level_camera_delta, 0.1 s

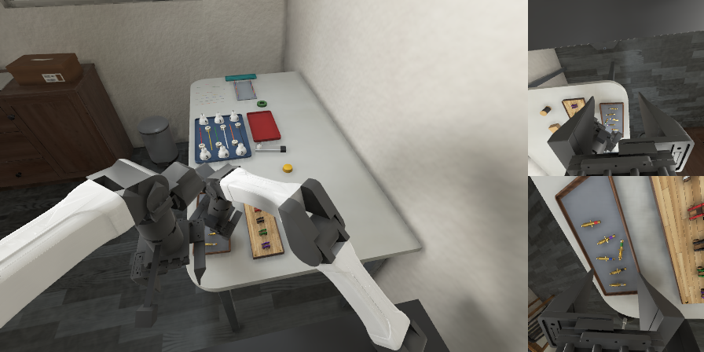R -142 657 461, -29 96 6, 90 29 -32, 75. L -168 495 187, -1 100 3, -98 0 -19, 75. Camera 728, 0 71 70, 100 0 0

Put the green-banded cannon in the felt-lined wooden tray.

R515491502500501499500 L500500500
